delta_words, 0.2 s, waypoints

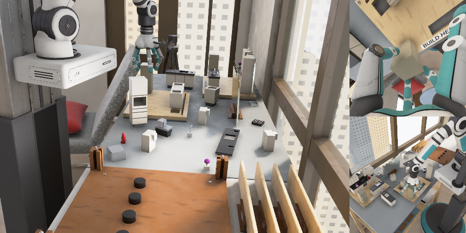R -114 387 1556, 0 100 1, -100 0 9, 69, tips 0 -43 147, 113 -37 129, 25 34 147, -25 34 147, -112 -36 130. Base. Camera 518, 1 37 93, 100 -4 0

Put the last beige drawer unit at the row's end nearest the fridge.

R up 25 near 1 open 1t500500500i499501501m501501500r500500500l500500500 B500500500
